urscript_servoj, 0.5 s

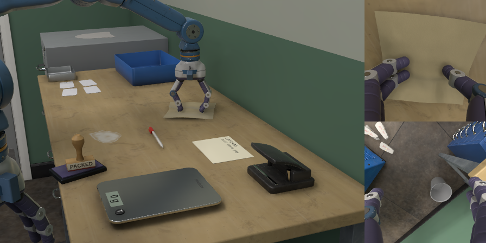R joints 121 0 67 0 -53 -90, 658 -227 92, 0 0 -100, 0 100 0, 126, tips 0 -75 146, 12 74 147, -12 74 147. L joints 108 52 42 -15 -59 -22, 496 681 17, 1 0 -100, -93 -36 -1, 50, tips 0 35 146, 12 -32 147, -12 -32 147. Torso joints 748. Camera 1105 -581 460, -43 84 -33, 89 45 -3
servoj([2.1079, 0.0002, 1.1622, -0.0002, -0.9304, -1.5709]) # right
rq_move(0) # right
set_thumb([0.000, -0.075, 0.146]) # right
set_index([0.012, 0.074, 0.147]) # right
set_middle([-0.012, 0.074, 0.147]) # right
servoj([1.8798, 0.9112, 0.7318, -0.2634, -1.0323, -0.3850]) # left
rq_move(154) # left
set_thumb([0.000, 0.035, 0.146]) # left
set_index([0.012, -0.032, 0.147]) # left
set_middle([-0.012, -0.032, 0.147]) # left
set_torso([0.748])

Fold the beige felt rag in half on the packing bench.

servoj([2.1025, -0.0040, 1.1507, 0.0001, -0.9380, -1.5674]) # right
servoj([1.8435, 0.9046, 0.7058, -0.2279, -1.0351, -0.4012]) # left
rq_move(176) # left
set_thumb([0.000, 0.030, 0.145]) # left
set_index([0.012, -0.028, 0.147]) # left
set_middle([-0.012, -0.028, 0.147]) # left
